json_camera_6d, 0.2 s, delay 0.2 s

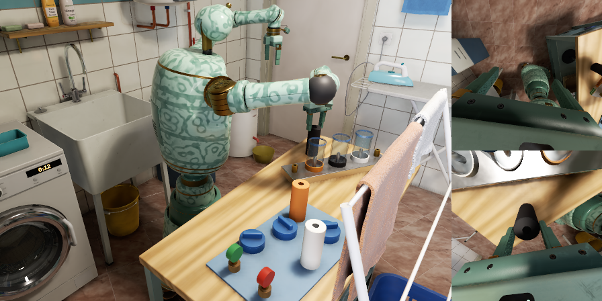R 373 -101 1353, 1 88 48, -91 20 -36, 51. L 232 -456 1625, 1 88 47, 31 45 -84, 110. Base. Camera 1539, -1 -88 -47
{"right": {"position": [0.373, -0.101, 1.353], "rotation": [0.414, 0.431, -0.802, -0.910, 0.203, -0.361], "gripper": 0.051}, "left": {"position": [0.232, -0.456, 1.625], "rotation": [0.949, -0.157, 0.273, 0.314, 0.448, -0.837], "gripper": 0.110}, "base": [0.000, 0.000, 0.000]}

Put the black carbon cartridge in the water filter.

{"right": {"position": [0.372, -0.129, 1.337], "rotation": [0.414, 0.430, -0.802, -0.910, 0.204, -0.361], "gripper": 0.042}, "left": {"position": [0.232, -0.456, 1.625], "rotation": [0.949, -0.157, 0.272, 0.314, 0.447, -0.837], "gripper": 0.110}, "base": [0.000, 0.000, 0.000]}
